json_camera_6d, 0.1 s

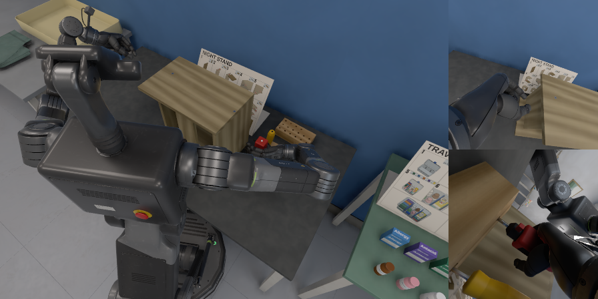R 118 -22 1099, -70 -56 44, -71 62 -35, 33, tips 15 20 123, 21 74 125, 5 62 123, -12 68 121, -28 77 109. L -379 -389 1050, 72 64 28, -27 63 -73, 5, tips 15 -33 125, 16 -62 126, 7 -44 74, -9 -40 66, -22 -39 59. Base. Camera 1050, 0 -56 -83
{"right": {"position": [0.118, -0.022, 1.099], "rotation": [0.076, 0.552, 0.831, -0.707, 0.618, -0.345], "gripper": 0.033, "thumb": [0.015, 0.020, 0.123], "index": [0.021, 0.074, 0.125], "middle": [0.005, 0.062, 0.123], "ring": [-0.012, 0.068, 0.121], "little": [-0.028, 0.077, 0.109]}, "left": {"position": [-0.379, -0.389, 1.050], "rotation": [0.643, -0.448, -0.621, -0.270, 0.627, -0.731], "gripper": 0.005, "thumb": [0.015, -0.033, 0.125], "index": [0.016, -0.062, 0.126], "middle": [0.007, -0.044, 0.074], "ring": [-0.009, -0.040, 0.066], "little": [-0.022, -0.039, 0.059]}, "base": [0.000, 0.000, 0.000]}

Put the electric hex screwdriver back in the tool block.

{"right": {"position": [0.118, -0.022, 1.100], "rotation": [0.079, 0.553, 0.829, -0.707, 0.618, -0.345], "gripper": 0.072, "thumb": [0.014, 0.001, 0.124], "index": [0.021, 0.089, 0.125], "middle": [0.004, 0.087, 0.125], "ring": [-0.012, 0.086, 0.122], "little": [-0.027, 0.090, 0.109]}, "left": {"position": [-0.379, -0.389, 1.050], "rotation": [0.642, -0.449, -0.621, -0.270, 0.626, -0.731], "gripper": 0.005, "thumb": [0.015, -0.033, 0.125], "index": [0.015, -0.062, 0.125], "middle": [0.007, -0.044, 0.075], "ring": [-0.009, -0.040, 0.066], "little": [-0.021, -0.039, 0.059]}, "base": [0.000, 0.000, 0.000]}
